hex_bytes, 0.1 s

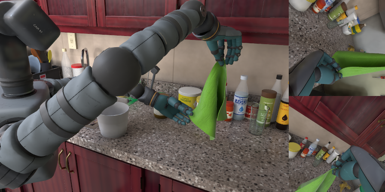R 237 141 671, 33 90 27, 70 -43 58, 0, tips 13 38 125, 22 48 125, 4 49 126, -12 46 122, -27 49 110. L 161 335 699, 58 6 -81, -69 -49 -53, 0, tips 15 -37 126, 21 -54 126, 3 -50 127, -13 -48 122, -28 -49 110. Camera 1448, 0 36 93, 100 0 0

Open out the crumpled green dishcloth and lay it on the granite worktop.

800800800800800800FFF800800800800800800800800800800800800800800800800800800800800800FFF800800800800800800800800800800800800800800800
